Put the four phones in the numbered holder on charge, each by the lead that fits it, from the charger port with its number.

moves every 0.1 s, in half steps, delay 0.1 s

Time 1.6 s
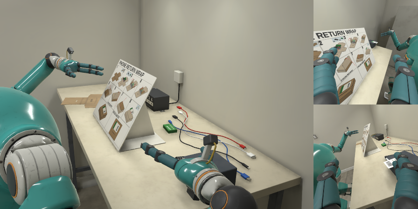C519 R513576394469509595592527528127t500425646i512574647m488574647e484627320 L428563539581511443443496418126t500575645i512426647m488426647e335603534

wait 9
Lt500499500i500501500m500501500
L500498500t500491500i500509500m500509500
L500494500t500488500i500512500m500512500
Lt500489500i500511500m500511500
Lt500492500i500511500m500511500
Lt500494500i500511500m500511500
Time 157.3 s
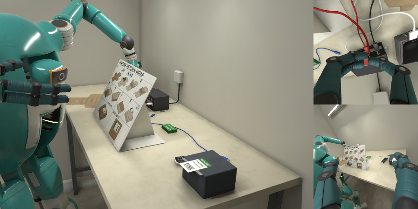C519 R441532387554509584580527446127t500425646i512574647m488574647e370583369 L477596607528596500499500600003t500513630i512496630m488490630e401498618

L462506553502482500500
L473504539500488500500
L485502523500492502500
hold
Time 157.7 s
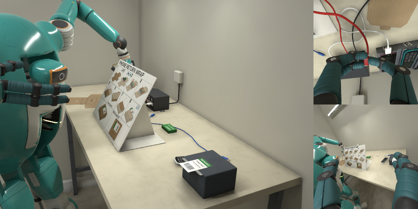C519 R441533387554509584580527446127t500425646i512574647m488574647e370583369 L468597619527596504484500599003t500513630i512496630m488490630e394495617

hold
hold
hold
B499501501
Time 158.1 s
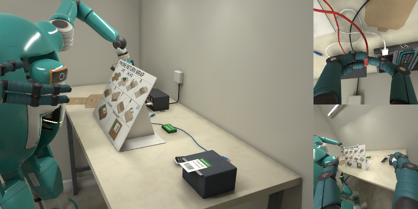C519 R441533387554509584580527446127t500425646i512574647m488574647e370583369 L468597620527596505483500598003t500513630i512496630m488490630e393495617

B495505507
B488513517
B481521528
B476526534
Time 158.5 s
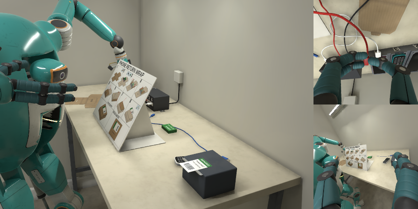C519 R443533393551509586582527449127t500425646i512574647m488574647e371583372 L461597627526596506479499598003t500513630i512496630m488490630e389495620

B475527536
B478524532
L501498496500500498500 B483519525
B490511514
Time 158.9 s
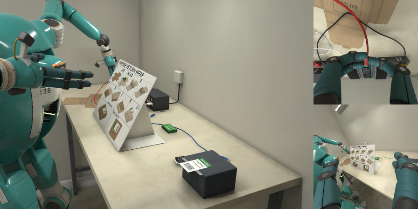C519 R445532415542509591587527458127t500425646i512574647m488574647e377583385 L439598650526596508469500595003t500513630i512496630m488490630e368495635

hold
hold
hold
hold
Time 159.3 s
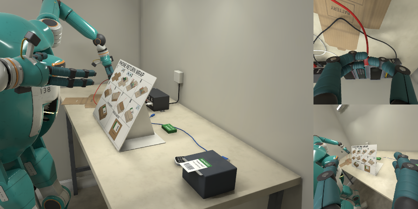C519 R445533417540509591587527459127t500425646i512574647m488574647e377583389 L435597652526596509468500595003t500513630i512496630m488490630e362495638

hold
hold
hold
hold
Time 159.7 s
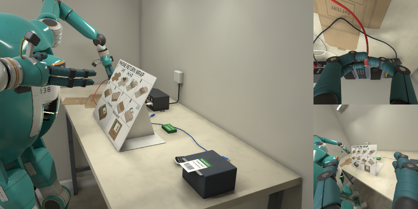C519 R445533418540509591587527459127t500425646i512574647m488574647e377583389 L435597653526596509468500595003t500513630i512496630m488490630e362495638

L508512512500498502500
L517526526499494506500
L525536536498492508500
L526540538498492508500
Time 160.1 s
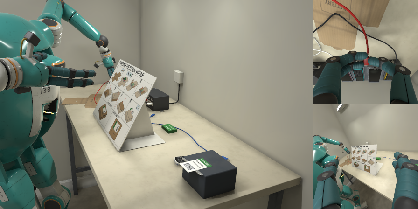C519 R445533418540509591587527459127t500425646i512574647m488574647e377583389 L438601656523597509465500594003t500513630i512496630m488490630e367496639

L528540541498492508500
L526538540498492508500
L521534533499494506500
L517526526499496504500
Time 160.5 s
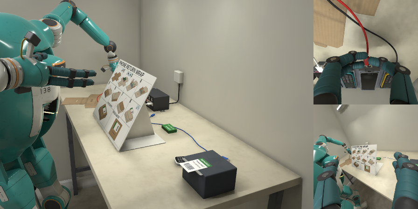C519 R445533418540509591587527459127t500425646i512574647m488574647e377583389 L444610665517598508460499592003t500513630i512496630m488490630e381501642

L509514514500496502500
hold
hold
hold
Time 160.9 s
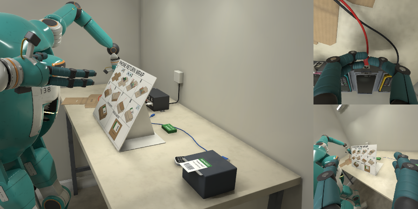C519 R445533418540509591587527459127t500425646i512574647m488574647e377583389 L445612668516598508458499591003t500513630i512496630m488490630e387503643

L507500504
L514500509498498502500
L516500510496496501500
L517500508496496501500
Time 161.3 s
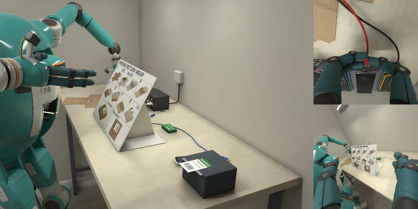C519 R445533418540509591587527459127t500425646i512574647m488574647e377583389 L447612669515599507457500590003t500513630i512496630m488490630e388504643

L517498508498496500500
L517500508500498500500
L513500507
L511500506
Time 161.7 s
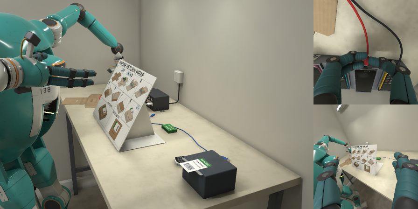C519 R445533418540509591587527459127t500425646i512574647m488574647e377583389 L451612671515599506455501589003t500513630i512496630m488490630e392505643

L507502504
L505502503
L503502503
hold
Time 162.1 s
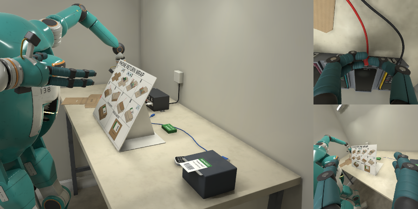C519 R445533418540509591587527459127t500425646i512574647m488574647e377583389 L452612671515599506455501589003t500513630i512496630m488490630e394505643

L503502503
hold
L504502501
hold
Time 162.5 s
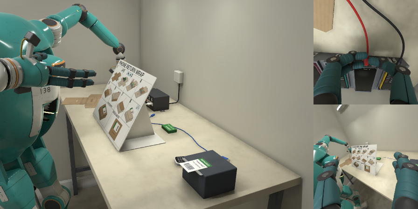C519 R445533417540509591587527459127t500425646i512574647m488574647e377583389 L452613672515599506455501589003t500513630i512496630m488490630e395506643

hold
L504500501503498503500
L506500501509498504500
L507500504509500504500
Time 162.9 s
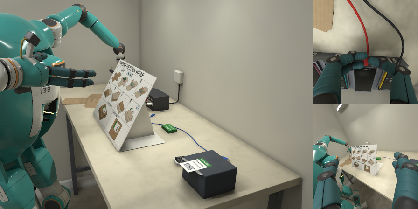C519 R445533417540509591587527459127t500425646i512574647m488574647e377583389 L453613672513599508454499589003t500513630i512496630m488490630e395506643

hold
L506500501488500497500
L508500502477500493500
L509500504484500497500
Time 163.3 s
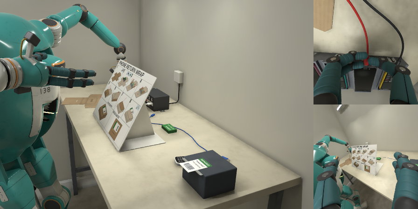C519 R445533417540509591587527459127t500425646i512574647m488574647e377583389 L453612672513599505454501589003t500513630i512496630m488490630e395506643

L509498504500500502500
hold
hold
hold
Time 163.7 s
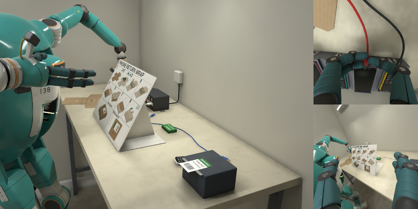C519 R445533417540509591587527459127t500425646i512574647m488574647e377583389 L453612672512599502454504589003t500513629i512496630m488490630e397506642

L512500503502500500500
L516500503504500501500
L518500504504500499500
L517500508
